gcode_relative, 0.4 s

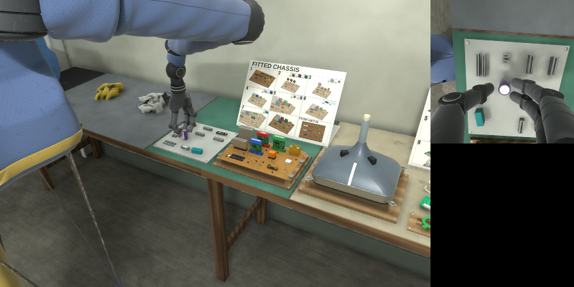R 697 143 821, 0 0 -100, 99 17 0, 32, tips 0 -28 176, 15 27 178, -15 26 178. Base. Camera -98 -829 1520, 60 60 -53, 67 -74 -6

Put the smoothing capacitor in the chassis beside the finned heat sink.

G91 G1 X-0.3 Y-0.1 Z-1.4 A0.0 B0.0 C0.0 S19.2
M100 (thumb) 0.0 5.0 -0.6
M100 (index) 0.0 -4.3 -0.7
M100 (middle) 0.0 -5.0 -0.6
